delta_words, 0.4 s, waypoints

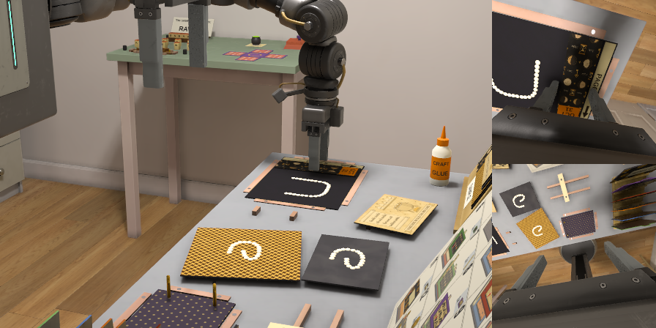R -79 159 802, 0 100 0, -34 0 -94, 110. L 150 470 1387, 0 100 0, 35 0 94, 58. Base. Camera 493, 0 33 95, 100 0 0

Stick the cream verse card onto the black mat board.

R up 1 tipaway 0 L right 21 up 35 near 49 cw 21 open 40
